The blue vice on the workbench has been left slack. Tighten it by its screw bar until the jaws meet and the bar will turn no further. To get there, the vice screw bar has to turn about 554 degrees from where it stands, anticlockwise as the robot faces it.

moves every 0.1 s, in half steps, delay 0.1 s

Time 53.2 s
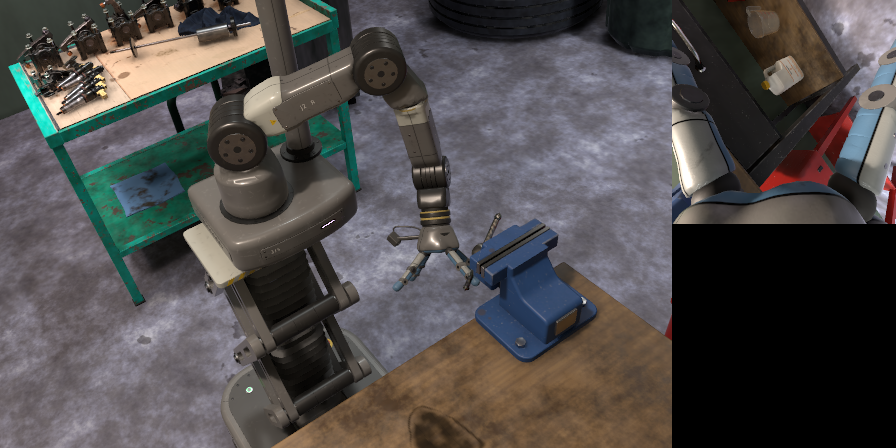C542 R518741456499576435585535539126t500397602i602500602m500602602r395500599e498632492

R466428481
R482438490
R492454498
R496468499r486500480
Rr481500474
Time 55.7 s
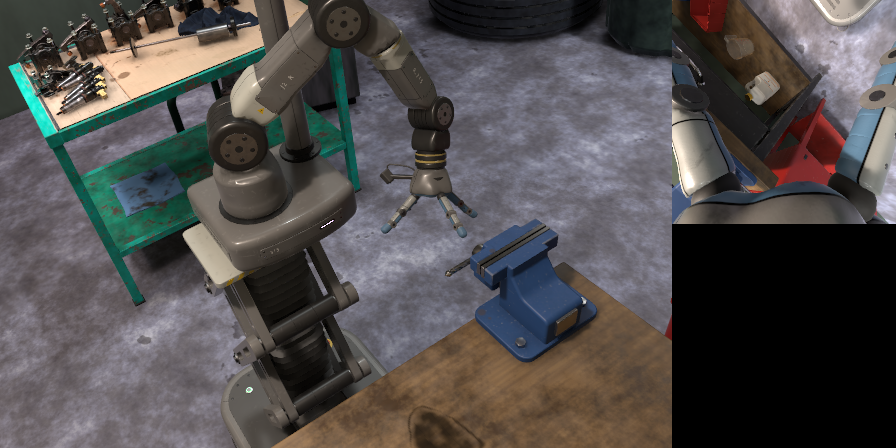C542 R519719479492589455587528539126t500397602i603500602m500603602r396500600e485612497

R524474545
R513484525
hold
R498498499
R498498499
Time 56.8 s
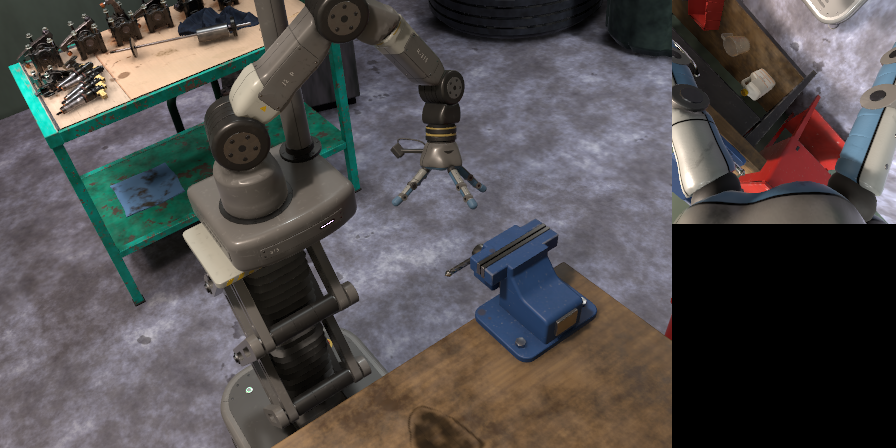C542 R524714489492589455587528540126t500397602i603500601m500603601r396500600e485613502

hold
hold
hold
hold
hold
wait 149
done
